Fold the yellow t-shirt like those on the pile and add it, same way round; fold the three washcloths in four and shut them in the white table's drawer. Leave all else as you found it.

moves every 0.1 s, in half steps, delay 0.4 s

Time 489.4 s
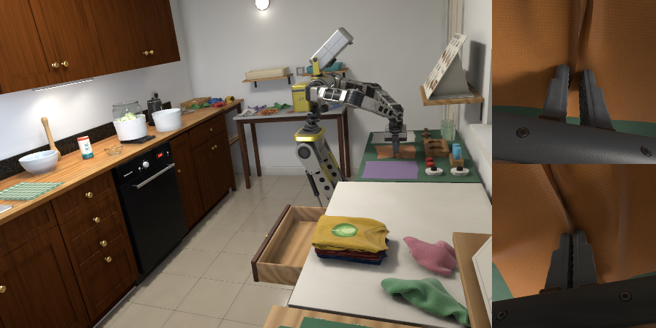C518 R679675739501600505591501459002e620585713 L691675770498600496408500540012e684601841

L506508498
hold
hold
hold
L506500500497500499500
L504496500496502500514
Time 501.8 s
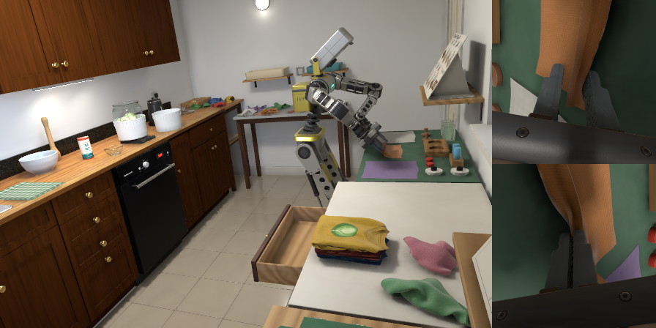C518 R665670746566572477566430472002e597595704 L679670779562572468434570528022e687601847

R487458505509500522500 L489458504509500522500
R493474505506500515500e502472499 L494472502506500515500
Re504486499
hold
hold
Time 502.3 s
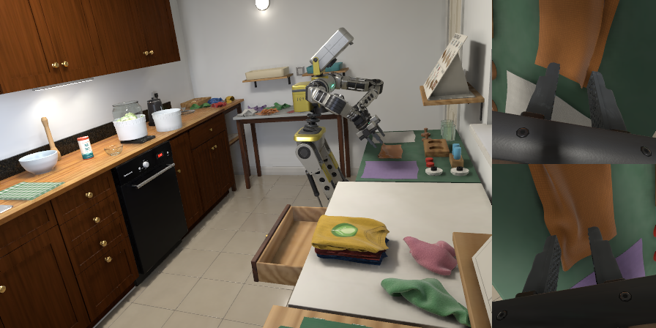C518 R660661748555582482575442468030e594587703 L674661781551582473424557532030e690596850

hold
hold
hold
R506500509501500502500 L506500510501500502500
R514498518501500504500 L513498521501500504500
R519498525502500506500 L517498526502500506500
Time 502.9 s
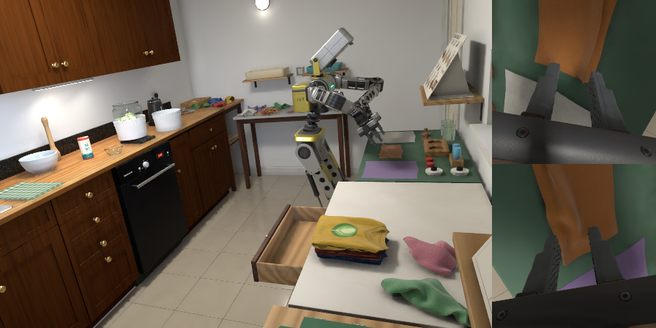C518 R659657749550585484579448467030e594583702 L673657781545586475421551533030e691593851

R519498527502500506500 L518500527502500506500
R518498529503498507500 L518498529502500506500
R522496532503498507500 L522498534503500507500
R526496537503500507500 L524498538504500509500
R528498543504500509511e558492526 L528498543504498509510
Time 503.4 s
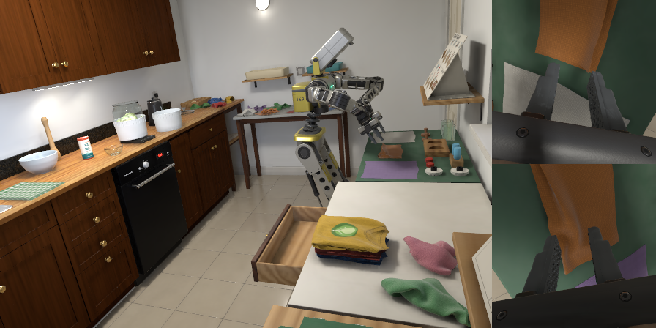C518 R662657753547587485580451466030e599583704 L676657786543587476419549534030e692592855

R532500547504498511500e559492530 L532498547504498509500
R535498550504498511500e559496534 L534498553504500511500
R535498555504500511500e558500537 L536500557505500513500
R538500556505500513500e558500541 L537500559505498513500
R541500559507498512500e555500545 L537498560505498513500
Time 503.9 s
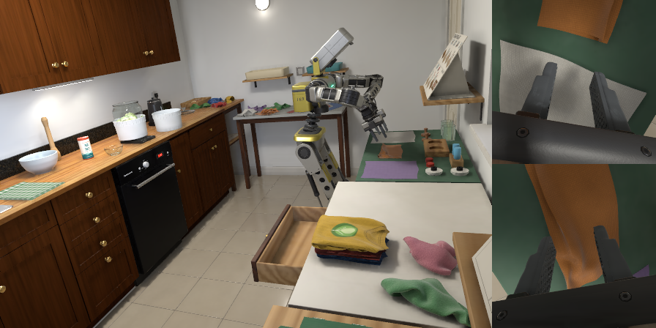C518 R669657763540591488584459465041e613582709 L683657796536591479416541535040e696590868

R542498561507498512511e555498551 L541500563505498513512
R540500562506498515500e551502553 L541502565506500515500
R542502563506498515500 L542504567506500515500
R545508564506498515500 L544508566506498515500
R545516564506498515500 L545516568506498515500
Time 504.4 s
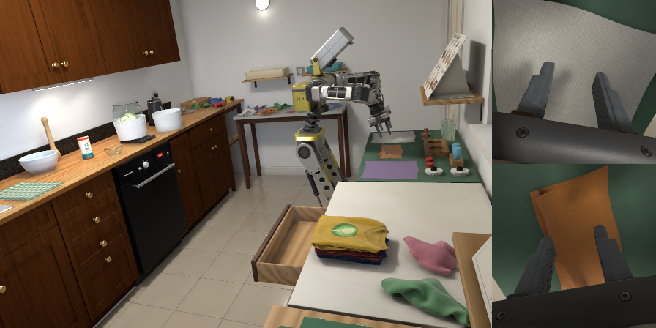C518 R680656778529595494589471464041e629582720 L693656812525595484411529536040e696586886

R542520561505500513500 L541520563506498515500
R537522554504500511511 L536522557505498513511
R528524543504498511500 L529524545506500510500
R521526530506498510500 L522526532506500510500e498502505
R516526519505500507500 L515526522504498509500e501502497
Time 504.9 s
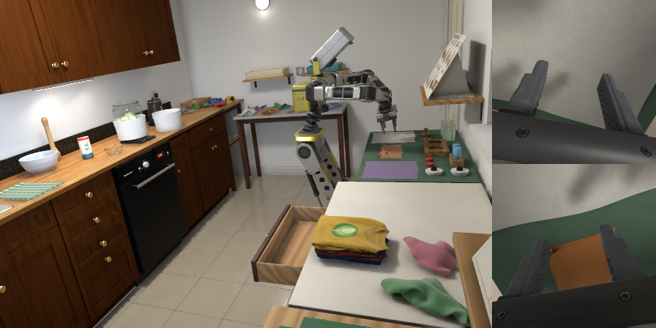C518 R692659795515599500592486464052e643585736 L705659830512599489408515536052e692585904

R509526511502500506500 L510524513502498506500
R507526508501500504500 L504528509502500506500
R504530505501500504500 L504530505
R503532503 L503530503501500502500
R501530502501500502500 L501530502501500502500
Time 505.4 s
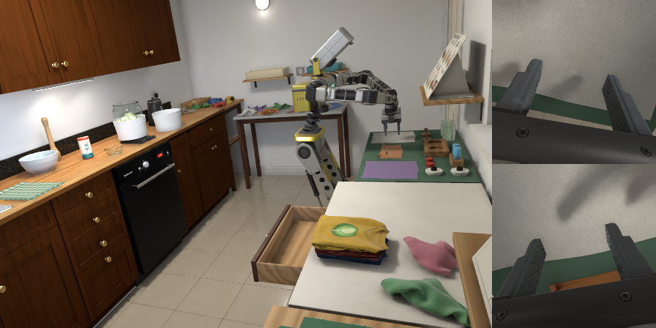C518 R698666804505600504593496464063e648592749 L712665839502600494406504535063e690586908

R502516499501500502500 L503518501501500502500
R500506500
hold
hold
L500500500
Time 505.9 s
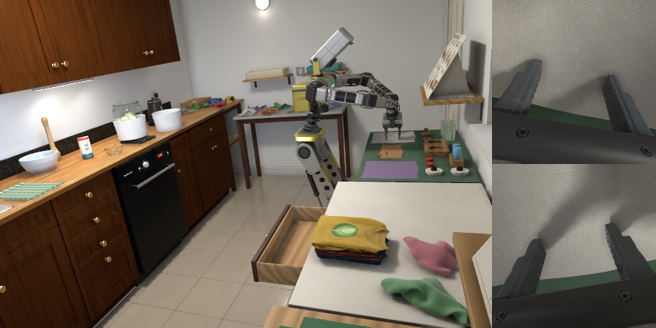C518 R699673805502600505594500465063e649597754 L712673840498600495407500536063e691590906

R502502499 L500504500
R502504499 L500506500
R500506500 L500506500
R500506500 L500506500
R500508500 L500508500
R500508500 L499508498
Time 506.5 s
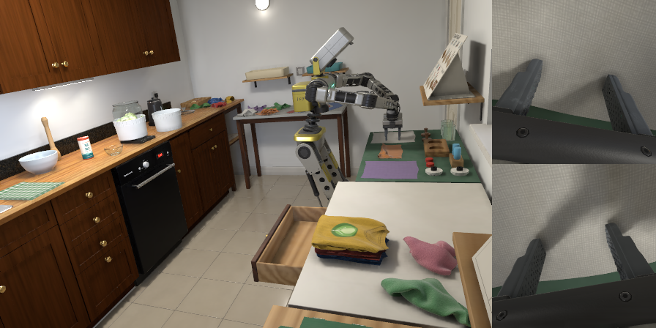C518 R699674805502600505593500465063e649598754 L712674840498600495407500536063e691590906

hold
hold
R501508502500500500496 L502508499500500500495
R504508500 L504506499
R506508498500500500491 L506506498500500500493
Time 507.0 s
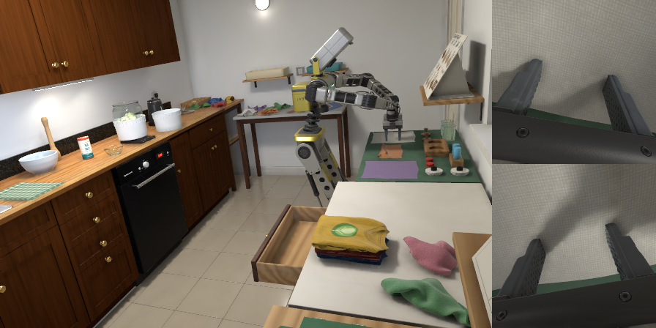C518 R699675805502600505594500465063e649599754 L712675840498600495407500536063e691591905

R507506497 L507506497
R509506496500500500494 L509506496498500501494
R511506496 L511506496
R511508496502500499495 L511506496499500498496
R511508496 L511506496500500500500
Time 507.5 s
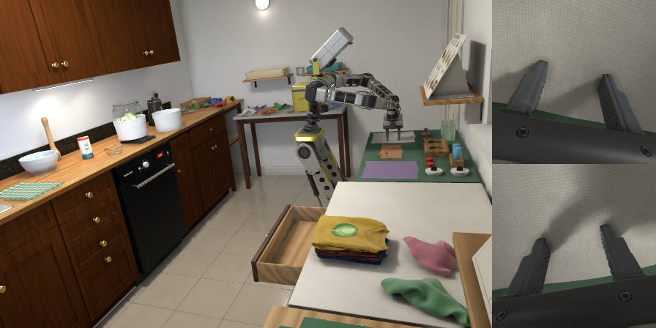C518 R699675805502600505594500465052e649599755 L713675840498600496406500535052e691591905

R511506496500500500495 L509506496500500500493
R513508495 L509506496
R511506496499500498495 L509506496497500499495
R511506496 L511506496
R509508496502500499495 L511504496500500500494
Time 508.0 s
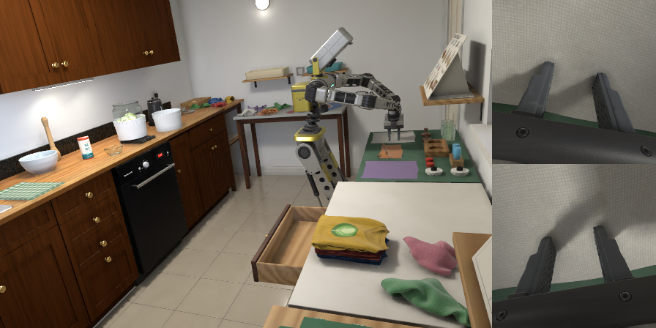C518 R701675805502600505594500465034e649599756 L715675840498600496406500535034e691591904

R511508496 L511506496
R511508496500500500496 L511506496499500498495
R513506495 L511506496
R511506496499500498495 L509506496497502499495
R511506496 L509506496
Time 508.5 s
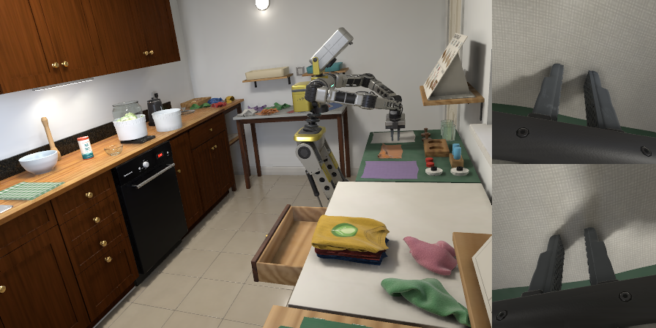C518 R703675804501600505594501465022e649599757 L716675839498600496406499535023e692591902

R509506496502500499488 L511508496500500500488
R513506495 L513506495
R511508496 L512508497
hold
R507506497
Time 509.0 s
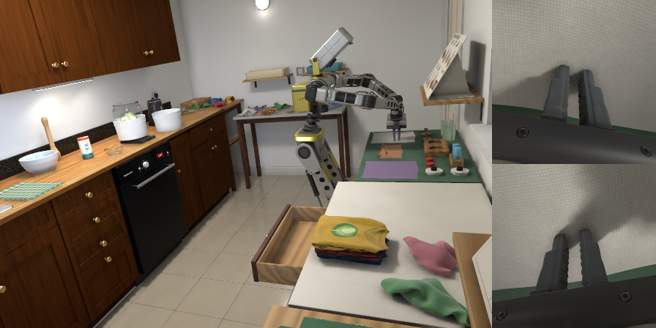C518 R705675803502600505594500465000e650599758 L718675838498600495407500536000e692592902

L506506500
hold
hold
R503496497499500498500 L506494500497500497500
R501486497497500497530 L504484500497500497530
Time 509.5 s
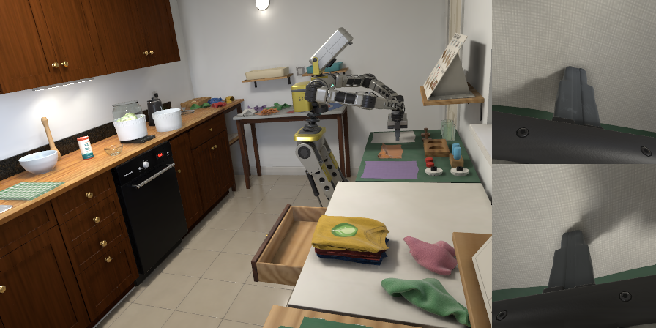C518 R705675803501600505593501465000e650600759 L718675838498600496406499535000e692592900

R494480507 L493480499499500498500
R487482512496500501540 L483484500504500499540
R484490515494500502532 L478492498506500498532
R482498520 L473498498
R480504519496500501500 L473502498502500499500
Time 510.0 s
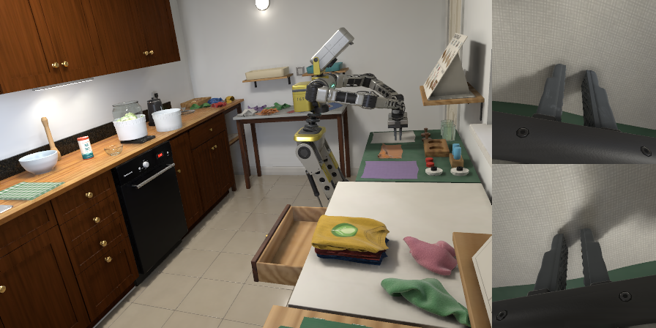C518 R706673803502600504593499465029e650599758 L719673838499600494406501535030e692591902

R483508516 L478506500502500499500
R489510511 L485510500
R495510504 L494512500
L498508501
R500502500
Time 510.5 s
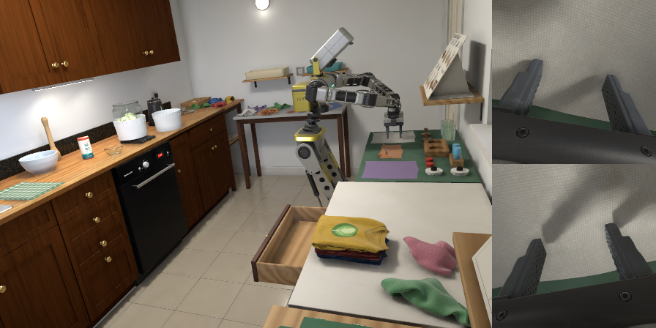C518 R701672807501600500593499464062e650597759 L713671837501600497406501535062e692590903

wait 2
R500502500 L500502500
R500506500 L500504500
R500508500 L500506500
R500506500 L499508498
R500506500 L499508498
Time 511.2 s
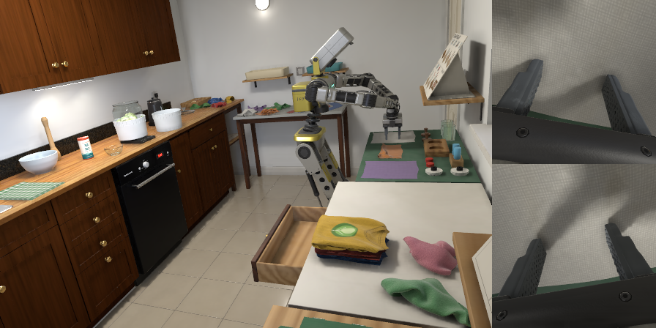C518 R700673808501600500593499464062e650598759 L711673838501600498406501535062e692591903

R500508500 L500508500
R500508500 L501508502
R500510500 L500510500
hold
hold
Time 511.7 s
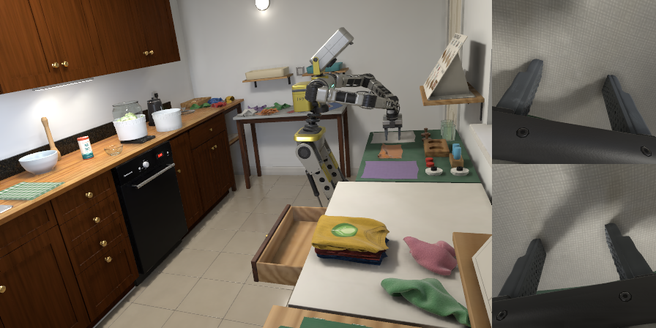C518 R700675808501600500593499464062e650599760 L711675837501600498406501535062e692592902

R502508499500500500495 L500508500500500500495
hold
L504506500
L504506500499500498500
R502508499499500498494 L504506500499500498494
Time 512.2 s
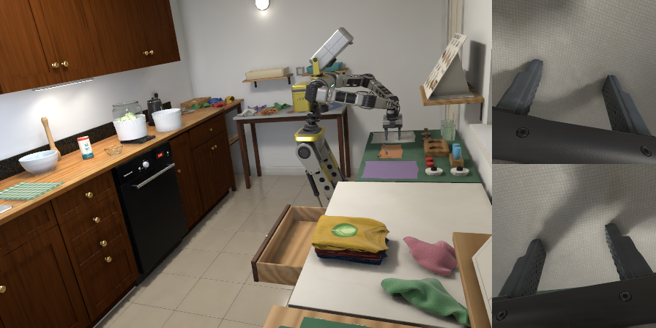C518 R700675808500600500593500464061e650599760 L711675838500600498406500535059e692592902

hold
R501508497 L504508499
hold
R503508497500500500495 L504506500499500498494
hold
R505508496499500498500
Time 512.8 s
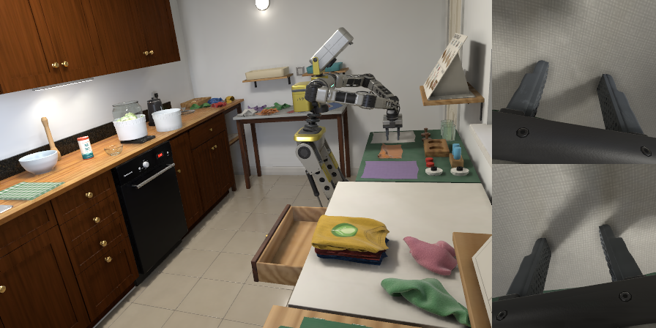C518 R700675808500600500593500465051e650599761 L711675837500600499406500535051e692592902

R503508497
R503506497499500498494 L503506501499500498494
hold
L504506500
R503508497
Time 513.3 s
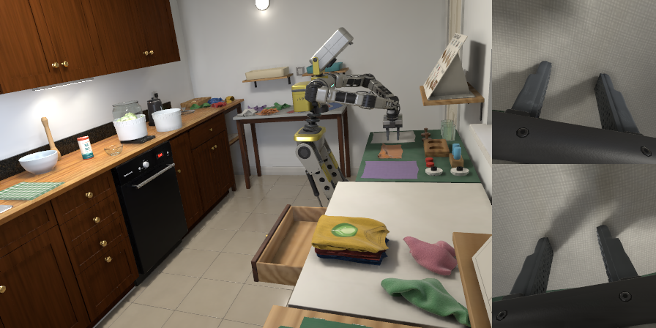C518 R700675808500600500594500465046e650599761 L711675837500600499406500535046e692592901

R503508497500500500494 L504506500500500500494
R505508496
R507506495 L504508500
hold
R505506496499500498494 L504508500499500498494
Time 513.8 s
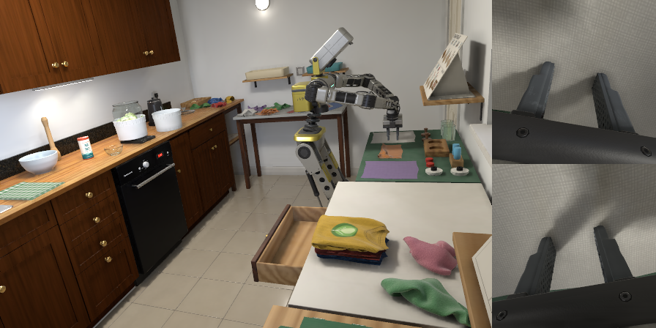C518 R700675808500600500594500465035e650599761 L712675837500600499406501535034e692592901

L504506500
R503508497
hold
R503506497500500500494 L504506500499500498494
hold
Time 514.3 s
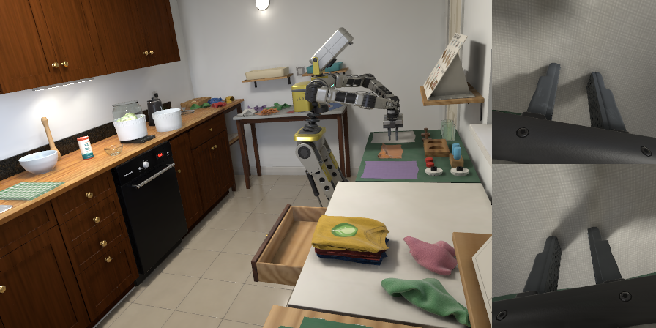C518 R701675808501600500594500465029e650599761 L712675837500600499406500535029e692592901

R503508497
hold
R506508498499500498495 L504506499498500501494
hold
L506506498
R504506499 L506506498499500498500
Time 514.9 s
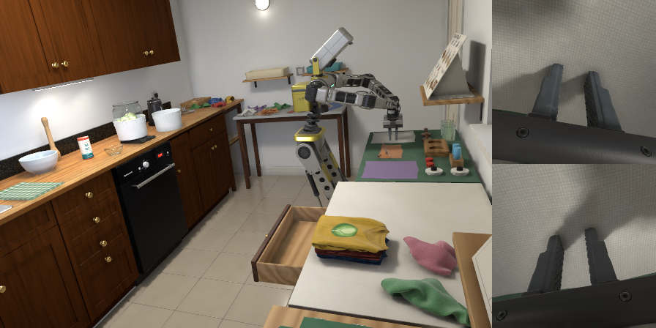C518 R701675808500600500594500465023e650600761 L712675837500600499406501535023e692592901

R504506499502500499494 L506506498499500498494
hold
R504506499499500498500
R504506499
R504506499500500500487 L504506500499500498487
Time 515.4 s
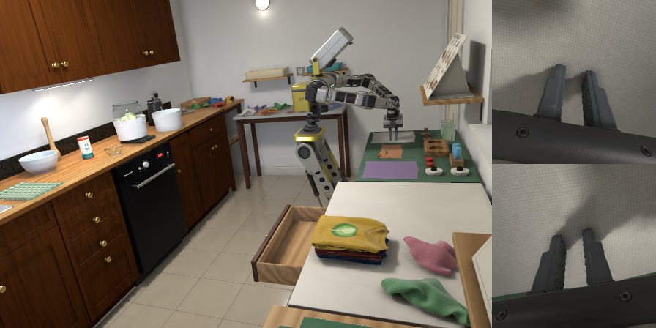C518 R701675808500600500594500465019e650600761 L712675837500600499406500535018e692592901

L506506500
hold
hold
L504508500
R505506496
